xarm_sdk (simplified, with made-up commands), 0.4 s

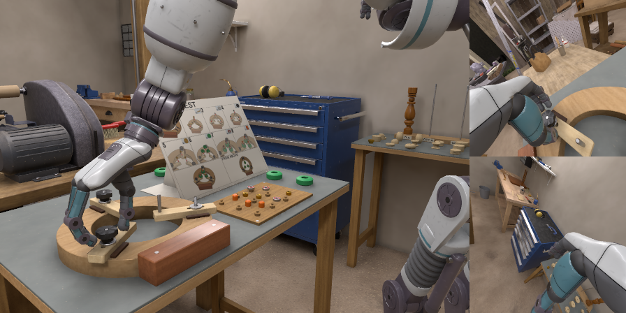R 599 53 573, 0 0 -100, 100 0 0, 119, tips 21 -14 152, 30 130 154, 6 130 155. L -250 869 82, 1 1 -100, 71 -70 0, 50, tips 22 -23 153, 33 -93 154, 9 -94 154. Base. Camera -887 663 373, 97 -5 -24, -5 -100 0
right.set_servo_cartesian([599.0, 53.4, 573.5, 179.8, 0.1, 90.0])
right.set_gripper_position(850)
right.move_thumb(21.3, -13.6, 151.9)
right.move_index(30.0, 129.6, 153.6)
right.move_middle(5.7, 130.3, 154.5)
left.set_servo_cartesian([-249.8, 869.2, 82.3, -179.8, -0.8, 45.2])
left.set_gripper_position(360)
left.move_thumb(21.6, -22.8, 153.3)
left.move_index(33.3, -93.3, 154.5)
left.move_middle(8.6, -93.9, 153.9)
base.move(0.0, 0.0, 0.0)

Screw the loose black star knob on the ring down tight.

right.set_servo_cartesian([598.9, 53.4, 573.0, 179.8, 0.0, 90.0])
left.set_servo_cartesian([-250.9, 869.0, 81.9, -179.9, 0.0, 90.1])
left.move_thumb(21.3, -22.5, 152.6)
left.move_index(33.4, -93.7, 154.7)
left.move_middle(8.6, -94.1, 154.0)
